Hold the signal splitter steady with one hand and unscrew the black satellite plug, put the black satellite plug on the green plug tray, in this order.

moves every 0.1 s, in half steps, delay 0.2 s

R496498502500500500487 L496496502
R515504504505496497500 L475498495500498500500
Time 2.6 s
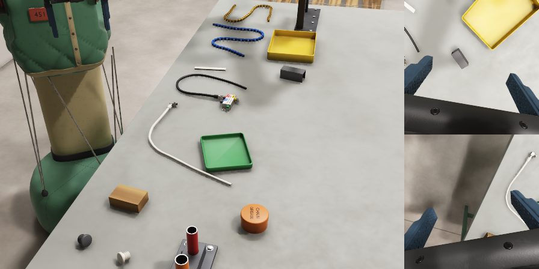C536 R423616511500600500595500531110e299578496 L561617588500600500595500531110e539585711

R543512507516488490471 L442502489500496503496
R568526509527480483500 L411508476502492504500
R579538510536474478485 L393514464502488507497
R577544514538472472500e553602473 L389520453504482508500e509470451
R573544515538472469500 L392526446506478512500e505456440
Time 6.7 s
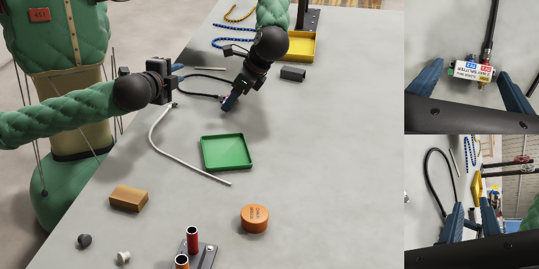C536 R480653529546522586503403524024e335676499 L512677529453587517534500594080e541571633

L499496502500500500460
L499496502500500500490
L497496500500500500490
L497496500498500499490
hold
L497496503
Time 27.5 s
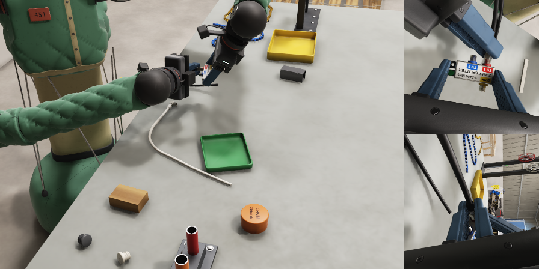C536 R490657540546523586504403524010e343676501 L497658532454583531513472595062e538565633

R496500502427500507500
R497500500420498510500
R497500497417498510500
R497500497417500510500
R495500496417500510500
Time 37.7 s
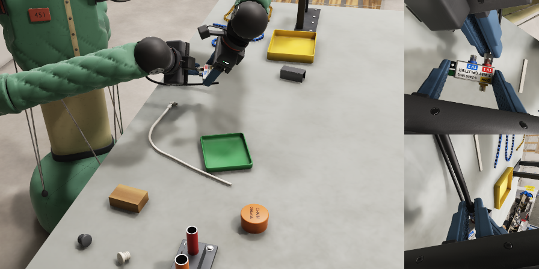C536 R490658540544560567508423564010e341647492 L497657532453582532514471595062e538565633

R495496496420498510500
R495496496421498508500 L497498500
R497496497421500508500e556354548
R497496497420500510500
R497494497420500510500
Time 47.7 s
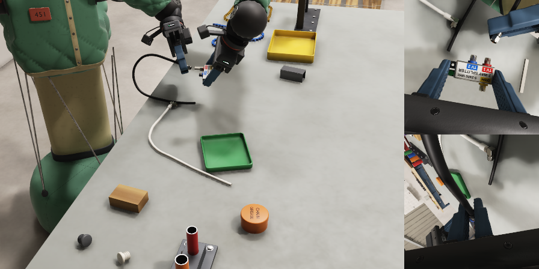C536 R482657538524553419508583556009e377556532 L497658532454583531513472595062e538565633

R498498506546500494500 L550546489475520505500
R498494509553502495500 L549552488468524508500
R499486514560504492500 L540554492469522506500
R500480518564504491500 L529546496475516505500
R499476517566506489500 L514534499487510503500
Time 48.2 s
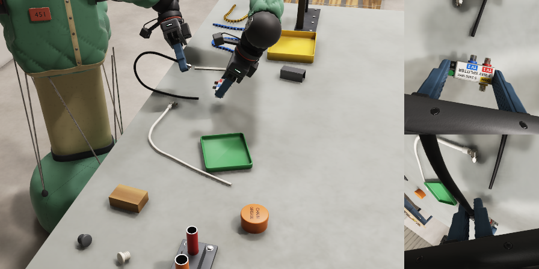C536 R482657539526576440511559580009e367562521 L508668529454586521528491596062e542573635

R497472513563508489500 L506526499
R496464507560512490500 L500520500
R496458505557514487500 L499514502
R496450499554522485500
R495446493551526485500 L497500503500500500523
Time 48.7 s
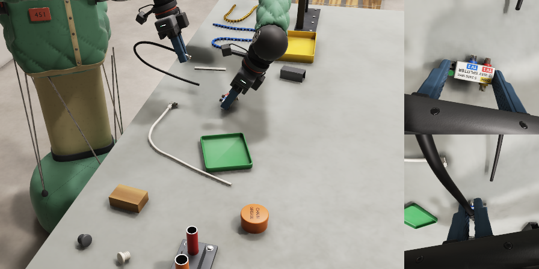C536 R482650542532594485522508597009e350579504 L511677529453587517534499594062e546580637

R496444486545530485500 L497498503
R497452482538530485500 L499498502500500500500
R502458473531532484500
R507464459524532486500 L499494502
R513470443520532488500e482520490 L506478499
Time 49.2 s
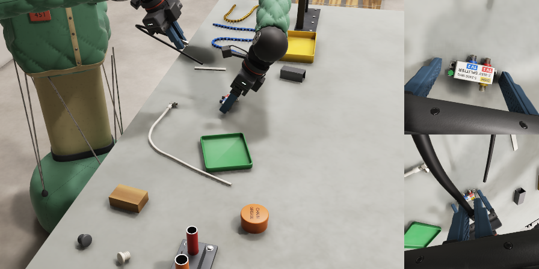C536 R481639539543589512541469586009e337593495 L511678529453587517534500594086e546581637

R518474427519534487500e485516493 L515460497
R523478418514532486500e491522492 L523436493
R530484413513532487500e502528494 L529414490
R545490413510528488500e523530498 L529398490
R566496412510526488500e544534503 L529390490
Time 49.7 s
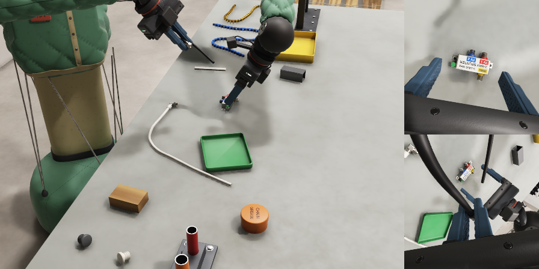C536 R486632521558580512559448562009e330596493 L515669527453587517534500594085e545579638

R591498414509524486500e571540508 L525386492
R608500412509522486500e593540516 L525384492
R604500420506518489500 L519398495
R595502425505516491500 L514410496
R577504434501512493500 L504442498
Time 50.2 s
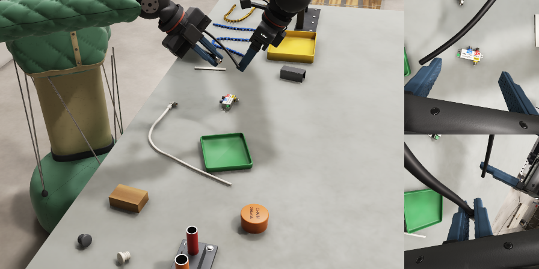C536 R507632498568573506564437543009e341602494 L523642525453587517534500594085e543571641

R561506441499510494500
R549512450500508497500
R544516453500508497500
R536518459
R528518466498504499500
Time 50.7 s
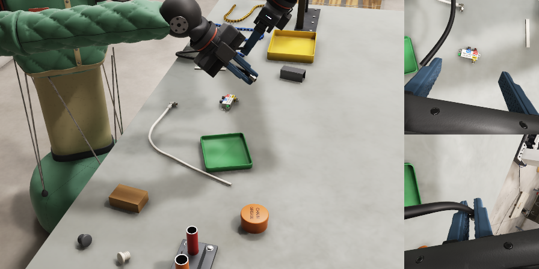C536 R524634483571570502565433537009e359608499 L524632524453587517534500594085e541567641

R514512480
hold
hold
hold
hold
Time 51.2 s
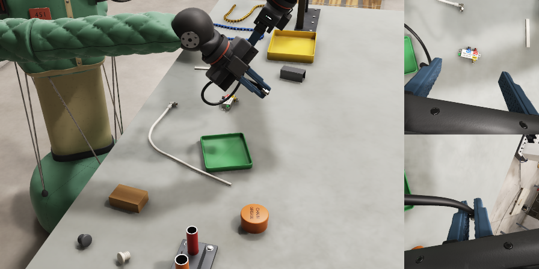C536 R530639475572570500565433535009e366612502 L524633524453587517534500594085e541567641

hold
hold
hold
hold
hold
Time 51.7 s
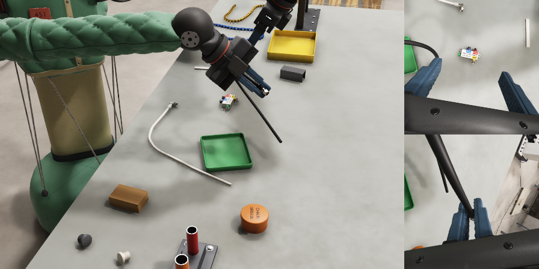C536 R530639475572570500566433535009e366612502 L524633524453587517534500594085e541567641

hold
hold
hold
hold
hold
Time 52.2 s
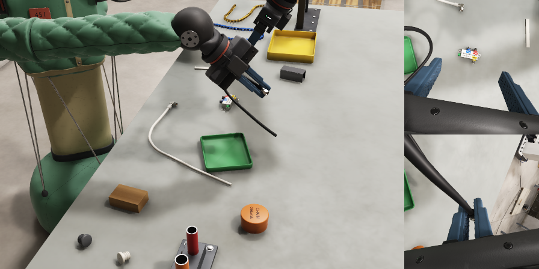C536 R530639475572570500566433535009e366612502 L524633524453587517534500594085e541567641

hold
hold
hold
hold
hold
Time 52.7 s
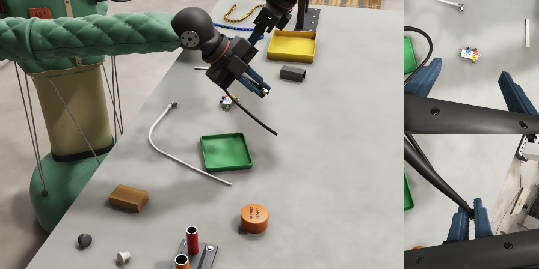C536 R530639475572570500566433535009e366612502 L524633524453587517534500594085e541567641

hold
hold
hold
hold
hold
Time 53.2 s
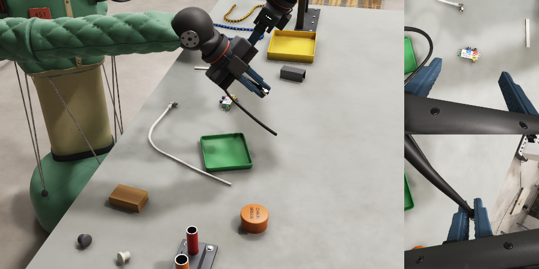C536 R530639475572570500566433535009e366612502 L524633524453587517534500594085e541567641

hold
hold
hold
hold
hold
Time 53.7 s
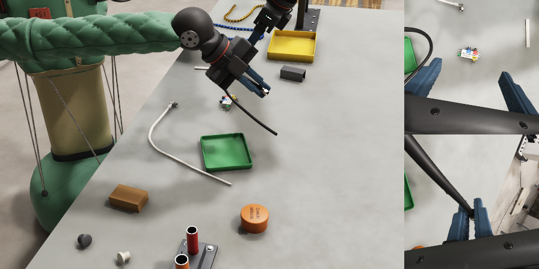C536 R530639475572570500566433535009e366612502 L524633524453587517534500594085e541567641

hold
L522496505
L548496508
L569496510
L572496510
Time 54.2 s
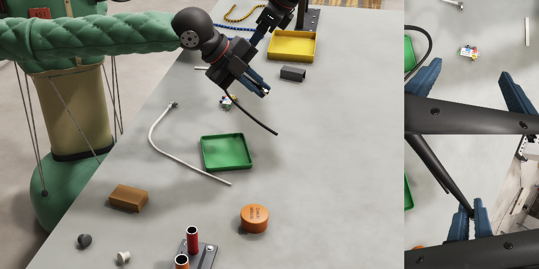C536 R530639475572570500566433535009e366612502 L525632524453587517534500594085e541568641

L572496507
L572494507
L573492505
L573492503
L571494501
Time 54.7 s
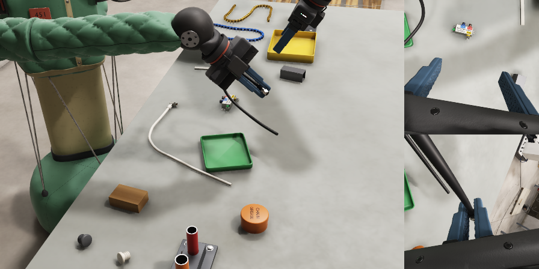C536 R530639475572570500566433535009e366612502 L546632525453586517534500594085e542571640

L571494501
L563494502
L552494499
L528494500
L507494501
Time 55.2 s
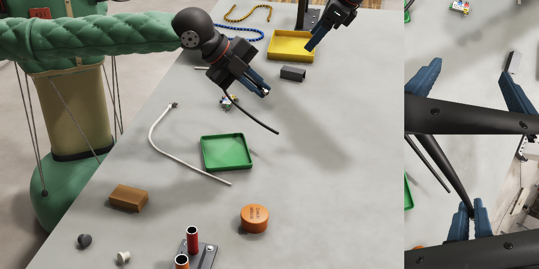C536 R530639475572570500566433535009e366612502 L565632525453586517534500594085e542573635

hold
hold
L497496503
hold
hold
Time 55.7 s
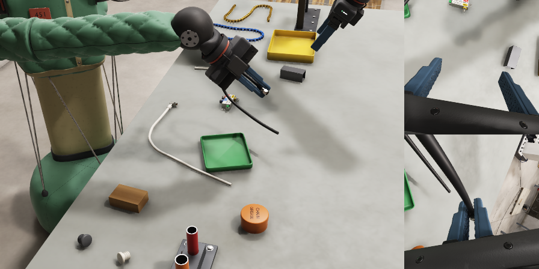C536 R530639475572570500566433535009e366612502 L567631525453587517534500594085e542573633

hold
hold
hold
hold
hold
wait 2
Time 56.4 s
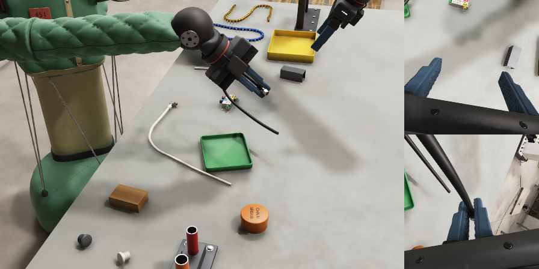C536 R530639475572570500566433535009e366612502 L567631525453587517534500594085e542573633

hold
hold
hold
hold
hold
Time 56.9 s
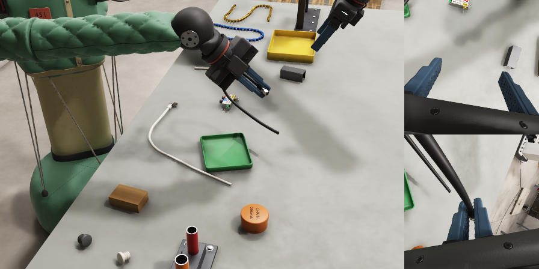C536 R530639475572570500566433535009e366612502 L567631525453587517534500594085e542573633

hold
hold
hold
hold
hold
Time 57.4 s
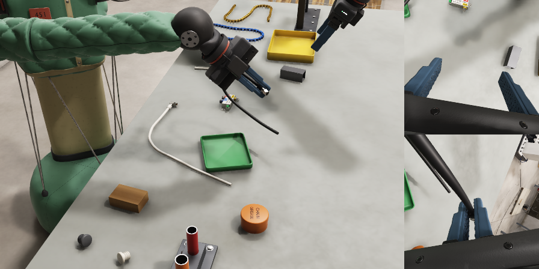C536 R530639475572570500566433535009e366612502 L567631525453587517534500594085e542573633

hold
hold
hold
hold
hold
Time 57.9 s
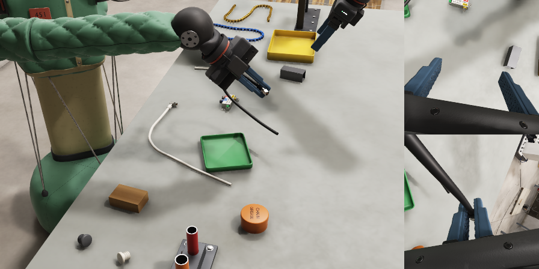C536 R530639475572570500566433535009e366612502 L567631525453587517534500594085e542573633

hold
hold
hold
hold
hold
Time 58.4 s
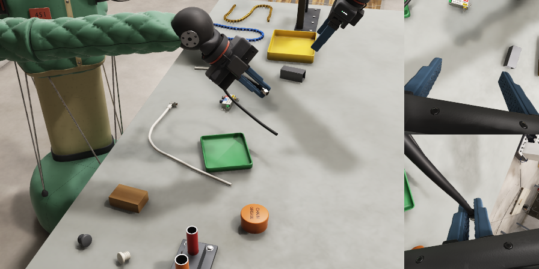C536 R530639475572570500566433535009e366612502 L567631525453587517534500594085e542573633

hold
hold
hold
hold
hold
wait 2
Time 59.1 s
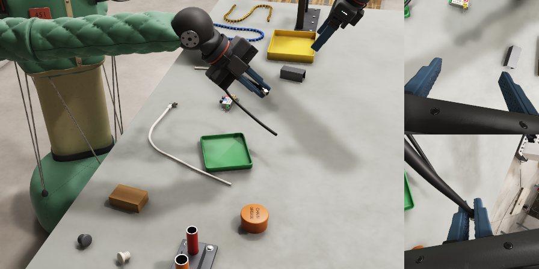C536 R530639475572570500566433535009e366612502 L567631525453587517534500594085e542573633

hold
hold
hold
hold
hold
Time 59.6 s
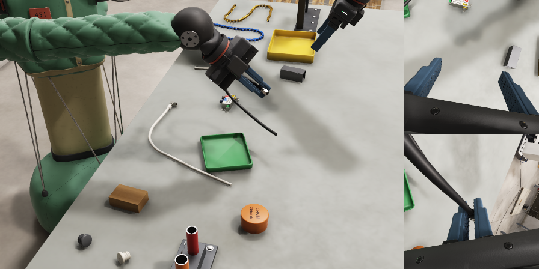C536 R530639475572570500566433535009e366612502 L567631525453587517534500594085e542573633

hold
hold
hold
hold
hold
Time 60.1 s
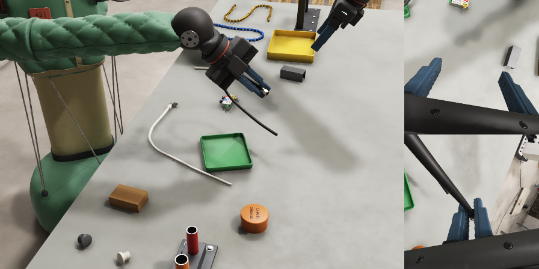C536 R530639475572570500566433535009e366612502 L567631525453587517534500594085e542573633

hold
hold
R496498502
R496508499502506501500
R496522499503514500500
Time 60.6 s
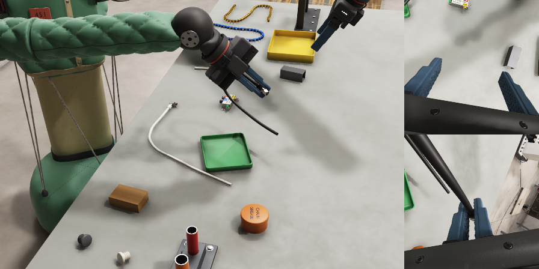C536 R530639475572570500566433535009e366612502 L567631525453587517534500594085e542573633

R500532497504524501500
R501540493504532501500
R504544495506536502500
R501548493506538502500
R495550493507534504500
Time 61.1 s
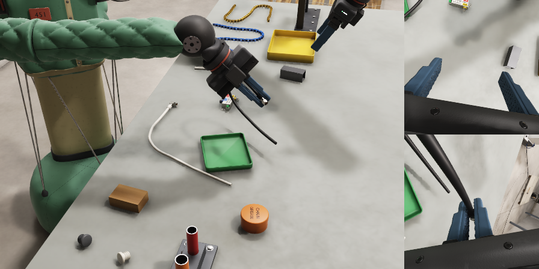C536 R530646474570571491570433523009e366611502 L567631525453587517534500594085e542573633

R486550491508528506500
R479550491509522508500e522518511
R470548489511516509500
R463544485511508509500
R457540483512502510500
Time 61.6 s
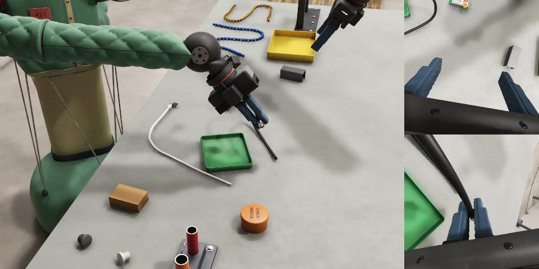C536 R529660472563574477576435498009e368609503 L567631525453587517534500594085e542573633

R454536481514498511500 L496496502
R453532482514496511500
R460528486512496510500
R468524489508496509500
R478520492505496507500
